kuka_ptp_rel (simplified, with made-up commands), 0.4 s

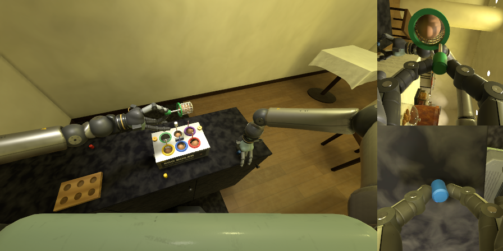R joints 87 48 -122 98 -57 -8 -54, 481 -310 908, 0 -2 -100, -98 -22 0, 13, tips 0 -17 144, 23 78 145, 0 14 147, -23 78 145. L joints 89 75 -119 126 13 19 -109, 495 100 1235, 37 -93 -9, 6 -7 100, 11, tips 0 15 144, 23 -83 143, 0 -14 145, -23 -77 146. Torso joints 890. Base. Head 0 52. Camera 130 0 1614, 62 0 -78, 0 -100 0

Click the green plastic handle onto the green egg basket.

R: PTP_REL {A1 0.27, A2 0.17, A3 0.05, A4 0.30, A5 -0.24, A6 0.05, A7 0.10}
R: GRIP(0.0)
L: PTP_REL {A1 0.28, A2 -1.54, A3 1.89, A4 -4.69, A5 0.08, A6 5.61, A7 44.17}
L: GRIP(0.0)
SET_torso({t1 -2.2})
